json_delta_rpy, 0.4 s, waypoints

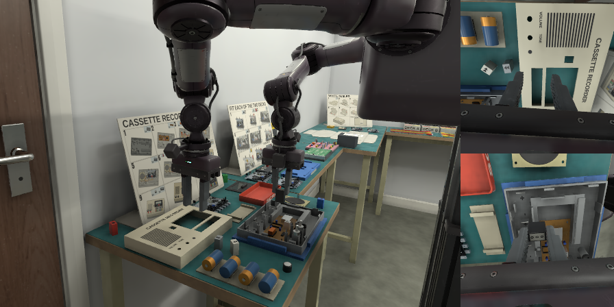R 328 -56 873, 0 0 -100, -100 0 0, 25. L 458 192 889, 0 1 -100, 100 -9 0, 39. Base. Camera 63 758 1183, 46 -86 -24, -88 -48 3

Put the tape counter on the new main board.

{"right": {"position": {"x": -16.2, "y": 72.6, "z": -9.7}, "rotation": {"roll": 0.0, "pitch": 0.0, "yaw": -0.7}, "grip": 0.00}, "left": {"position": {"x": 8.8, "y": 10.4, "z": -3.2}, "rotation": {"roll": -0.8, "pitch": 0.0, "yaw": 4.3}}}
